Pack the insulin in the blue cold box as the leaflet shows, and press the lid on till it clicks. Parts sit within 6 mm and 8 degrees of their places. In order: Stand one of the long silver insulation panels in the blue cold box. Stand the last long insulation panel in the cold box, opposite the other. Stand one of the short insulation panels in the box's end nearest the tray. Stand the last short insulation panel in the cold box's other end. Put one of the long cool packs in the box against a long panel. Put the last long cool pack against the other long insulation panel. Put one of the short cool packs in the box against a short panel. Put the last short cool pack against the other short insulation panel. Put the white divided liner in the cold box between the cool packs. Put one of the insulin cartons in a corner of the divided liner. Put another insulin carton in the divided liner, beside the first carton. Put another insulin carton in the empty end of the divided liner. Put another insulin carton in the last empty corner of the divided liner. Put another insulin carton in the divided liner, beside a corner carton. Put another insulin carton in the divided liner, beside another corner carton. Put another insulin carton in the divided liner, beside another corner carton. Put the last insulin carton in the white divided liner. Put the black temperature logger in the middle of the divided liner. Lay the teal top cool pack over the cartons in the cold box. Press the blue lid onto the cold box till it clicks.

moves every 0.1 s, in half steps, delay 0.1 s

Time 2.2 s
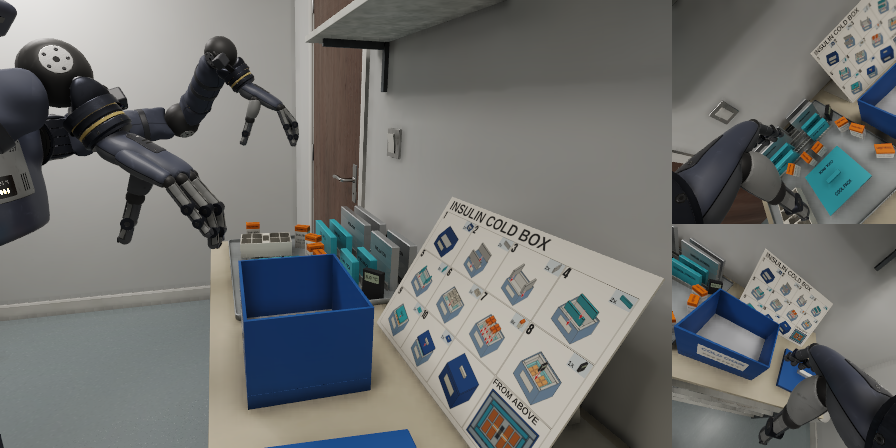C516 R447541377500600500600500506096t515488623i521606624m504606625r487607622l472604602e377534324 L461520501500600500400500495096t515512623i521394624m504394625r487393622l472396602e391511554

hold
Lm500502500
Li498500500m500519499r500511501l500502501
Li496500500m500544485r500542494l502524507
Li495500500m501556462r502564467l506554496
Lm502542456r503552448l507562468
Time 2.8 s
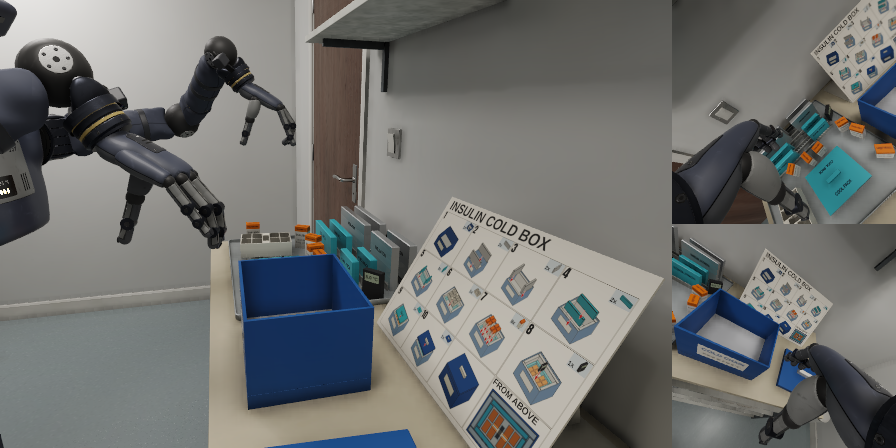C516 R447541377500600500600500506096t515488623i521606624m504606625r487607622l472604602e377534324 L461520501500600500400500494086t515512623i518395624m504427618r487421620l473410608e391512554

Li498500500m502519468r502524453l504539454
Lm501504487l502512463
Lm501501494l500499483
Lm500500495r500500498
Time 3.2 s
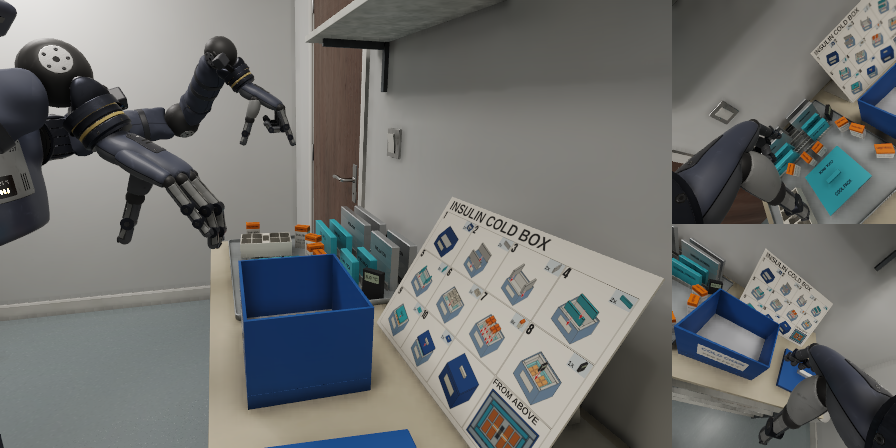C516 R447541377500600500600500506096t515488623i521606624m504606625r487607622l472604602e377534324 L461520501500600500400500494071t515512623i516395624m506456579r490460568l478461563e391512554

Lr500500498 B500500495
Lr500500499l501500499 B500500483
B500500465
R498500495 L500500494 B500500450
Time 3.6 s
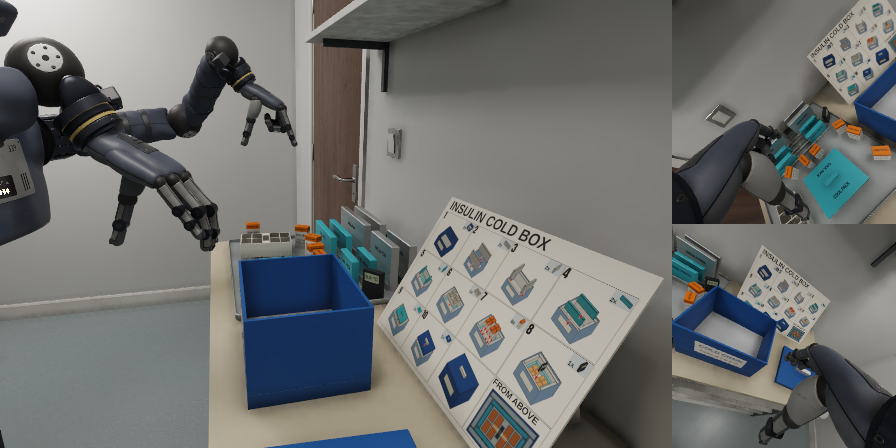C516 R445541373500600500600500502096t515488623i521606624m504606625r487607622l472604602e375534322 L463521497500600500400500498072t515512623i516395624m506456574r490460566l479461560e393512553

B500500440
R498500495 L498498493 B500500435
R499500497 B500500433
B500500437
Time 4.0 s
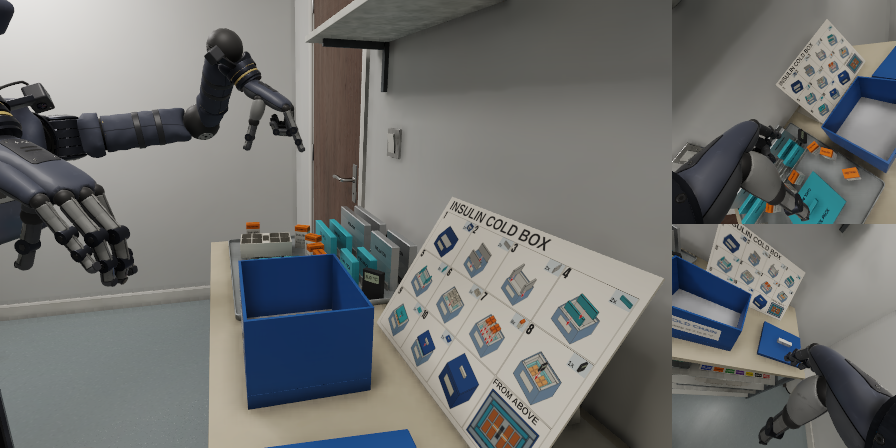C516 R429541349500600500599500484096t515488623i521606624m504606625r487607622l472604602e352534313 L469521466500600500401500517072t515512623i516395624m506456574r490460566l479461560e411512537

B500500446
B500500459
R500500504 L501500503 B500500475
R502498505 L502500505 B501500492
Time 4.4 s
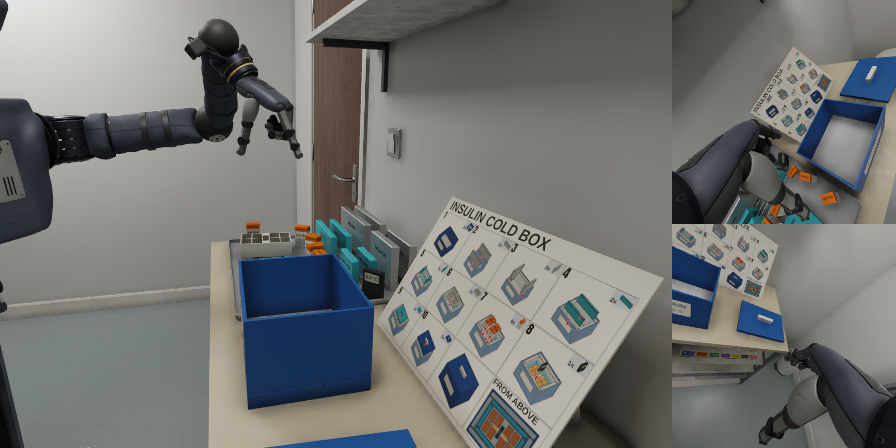C516 R412541332500600500595500469096t515488623i521606624m504606625r487607622l472604602e328534308 L470520442500600500405500531072t515512623i516395624m506456574r490460566l479461560e424511518

R504498506 L501500509 B510500508
B525501522
B540501534
R517508500 L518510498 B549502540
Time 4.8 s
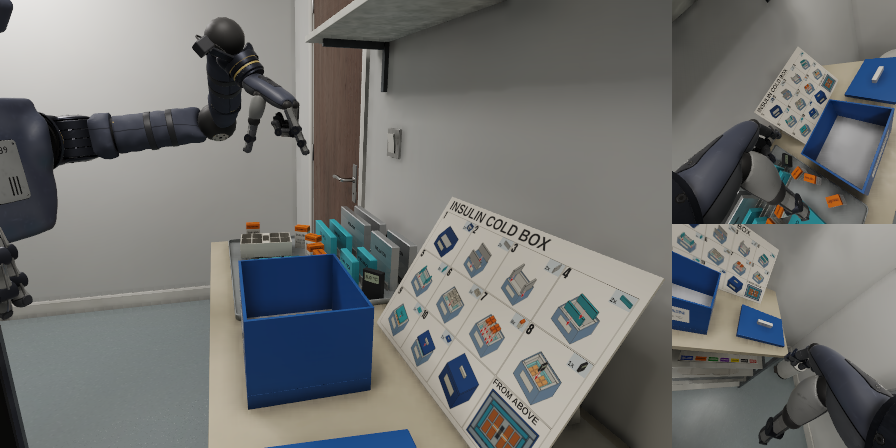C516 R422540334501600500596499472096t515488623i521606624m504606625r487607622l472604602e335534307 L475519447501600500404501528072t515512623i516395624m506456574r490460566l479461560e428511519

B552502542
L503502503 B548502539
B538501530
B524501519
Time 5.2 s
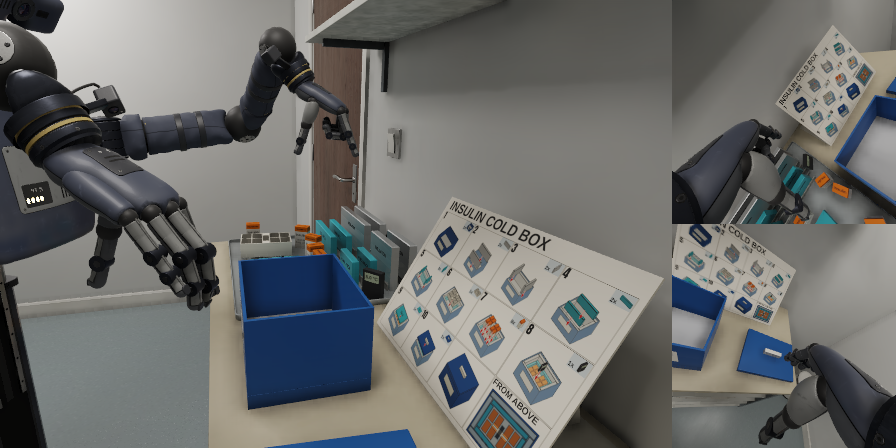C516 R459542343499600500599501484096t515488623i521606624m504606625r487607622l472604602e374534306 L498521462499600500401499516072t515512623i516395624m506456574r490460566l479461560e439512527

R486494497 L489494496
L490494494
R491496496
hold
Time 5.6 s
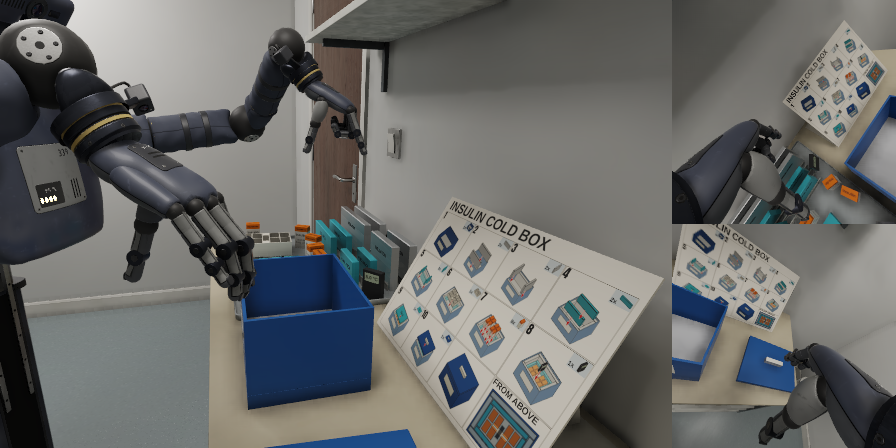C516 R463541345500600500599500486096t515488623i521606624m504606625r487607622l472604602e384534306 L500520464500600500401500514072t515512623i516395624m506456574r490460566l479461560e442512529

hold
hold
L500500500
R497498503503498499500
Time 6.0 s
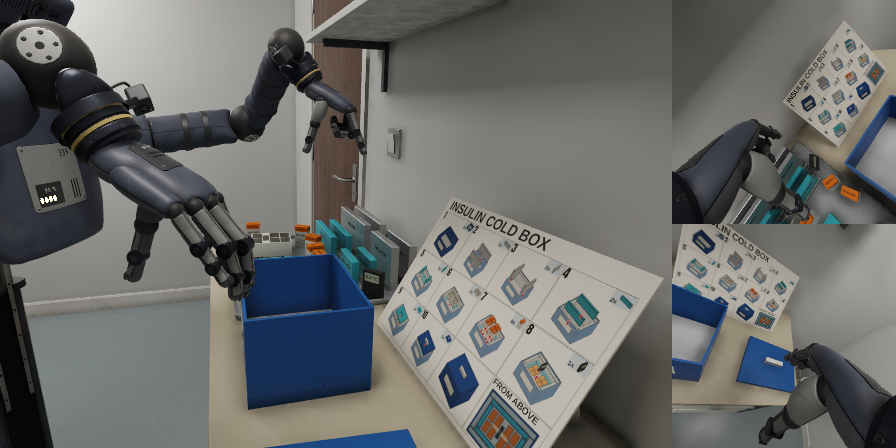C516 R464541345500600500599500486096t515488623i521606624m504606625r487607622l472604602e384534306 L501521464500600500401500514072t515512623i516395624m506456574r490460566l479461560e442512529

R498500510506496500500
R502502516510496502500e500500500
R506504522513494501500e498498499
R504502527517492500500e496496499
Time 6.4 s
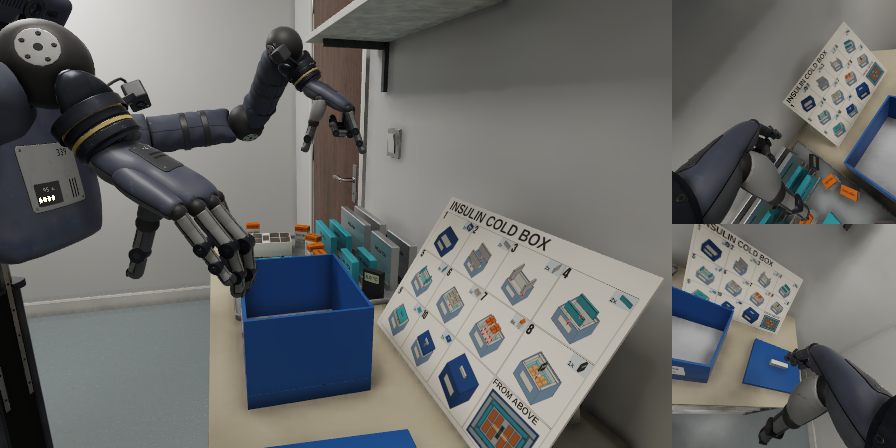C516 R464542349499600507599501490096t515488623i521606624m504606625r487607622l472604602e384534306 L500520464500600500401500514072t515512623i516395624m506456574r490460566l479461560e442511529

R502500533522490500500e491494494
R502498537526488499500e491494494
R503494542532490502500e496500499
R503490548536490501500e494498498
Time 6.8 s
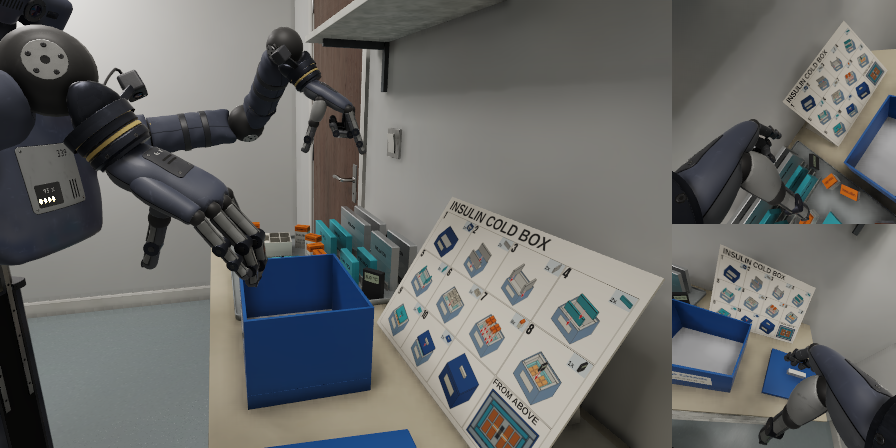C516 R464541356498597523600503498096t515488623i521606624m504606625r487607622l472604602e383533305 L500520464500600500401500514072t515512623i516395624m506456574r490460566l479461560e442512529

R502486550540490501500e493496497
R502478550545492500500e493496497
R502468550549494500500e491496496
R506458545553496501500e493498497
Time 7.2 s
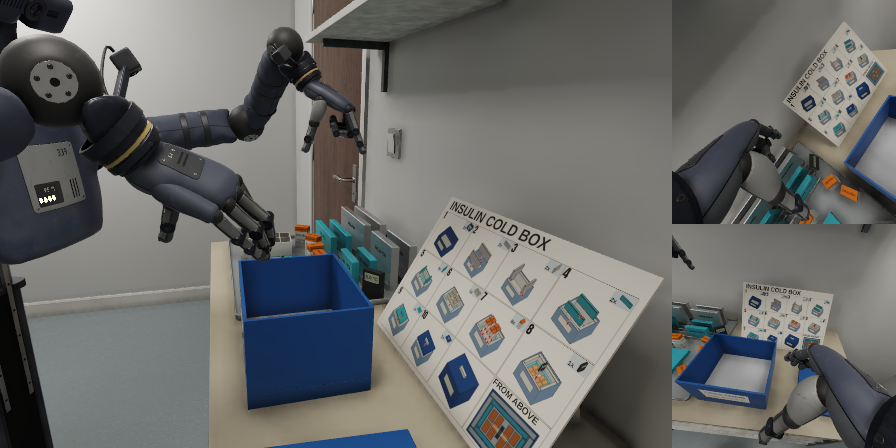C516 R465537369494585552600503506096t515488623i521606624m504606625r487607622l472604602e382532305 L500520464500600500401500514072t515512623i516395624m506456574r490460566l479461560e442512529

R508448540557500503500e493496497
R514438531561504503500e491496496
R519430518566508502500e489496496
R525422503569512505500e487496495
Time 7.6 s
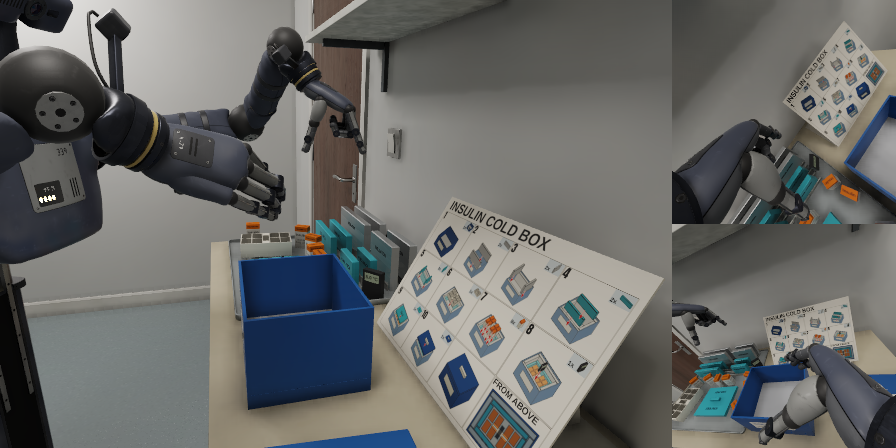C516 R467523378494554584600502506096t515488623i521606624m504606625r487607622l472604602e380531304 L500521464500600500401500514072t515512623i516395624m506456574r490460566l479461560e442511529

R531416486572518507500e487492495
R542416465574522510500e487492495
R549422442575528512500e487492495
R555428421577532513500e487494495
